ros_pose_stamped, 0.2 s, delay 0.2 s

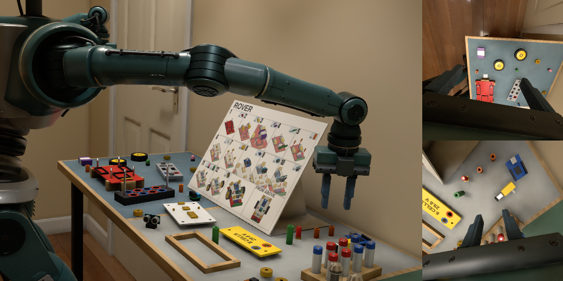R 550 -527 120, 5 8 -100, 87 -49 0, 37. L 322 419 289, 1 -1 -100, 99 -16 1, 110. Base. Camera -236 -1357 471, 48 85 -20, 87 -48 5
right_pose: {position: {x: 0.5502, y: -0.5271, z: 0.1204}, orientation: {x: -0.863, y: -0.504, z: -0.041, w: 0.024}}
right_gripper: {position: 0.0369}
left_pose: {position: {x: 0.3218, y: 0.4193, z: 0.2893}, orientation: {x: 0.762, y: 0.648, z: 0.001, w: 0.005}}
left_gripper: {position: 0.1100}
base: {forward: 0.0000, left: 0.0000, turn_left: 0.000}

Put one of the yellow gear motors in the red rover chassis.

right_pose: {position: {x: 0.5502, y: -0.5269, z: 0.1209}, orientation: {x: -0.862, y: -0.505, z: -0.041, w: 0.024}}
left_pose: {position: {x: 0.3220, y: 0.4191, z: 0.2897}, orientation: {x: 0.762, y: 0.648, z: 0.001, w: 0.005}}
base: {forward: 0.0239, left: 0.0058, turn_left: 0.000}
